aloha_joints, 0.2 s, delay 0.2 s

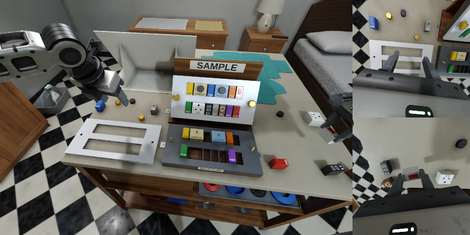R joints 78 90 -93 89 -90 74 -91, 344 -550 100, 0 -1 -100, 100 -1 0, 43. L joints 91 40 -94 102 77 -71 41, 507 127 179, 31 -14 -94, -39 -92 0, 62. Torso joints 437. Base. Head -8 48. Camera 118 -11 507, 66 -9 -75, -14 -99 0
[1.584, 0.705, -1.636, 1.788, 1.345, -1.247, 0.722, 0.57, 1.360, 1.579, -1.632, 1.548, -1.570, 1.297, -1.593, 0.39, 0.437, 0.000, 0.000, 0.000, -0.140, 0.844]

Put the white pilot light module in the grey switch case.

[1.584, 0.706, -1.636, 1.788, 1.345, -1.247, 0.722, 0.57, 1.334, 1.478, -1.587, 1.810, -1.653, 1.331, -1.120, 0.30, 0.437, 0.000, 0.000, 0.000, -0.141, 0.844]
